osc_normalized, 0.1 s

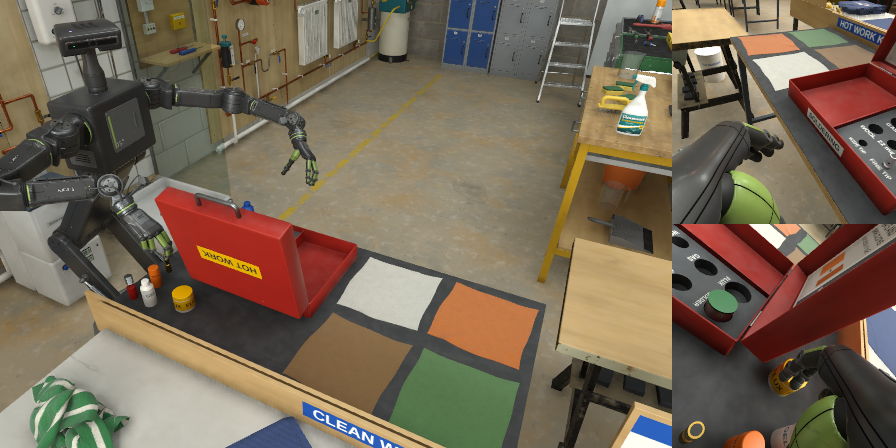R 403 -342 135, 0 1 -100, 99 -17 0, 75, tips 15 1 125, 23 92 125, 6 91 126, -10 40 66, -22 39 60. L 641 188 149, -19 -58 -79, -96 29 2, 96, tips 15 12 123, 21 -106 124, 4 -106 125, -13 -107 122, -28 -104 102. Base. Camera 1242 -1271 996, -24 79 -56, 95 30 1

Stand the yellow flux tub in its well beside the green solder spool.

[-0.004, -0.068, -0.004, 0.000, 0.001, 0.006, -0.57, 0.000, 0.000, 0.000, 0.000, 0.000, 0.000, 0.000, 0.000, 0.000, 0.000, 0.000, 0.000, 0.000, 0.000, 0.000, 0.000, 0.000, 0.000, 0.000, 0.000, 0.000, -1.00, 0.000, 0.000, 0.000, 0.000, 0.000, 0.000, 0.000, 0.000, 0.000, 0.000, 0.000, 0.000, 0.000, 0.000, 0.000, 0.000, 0.000, 0.000]
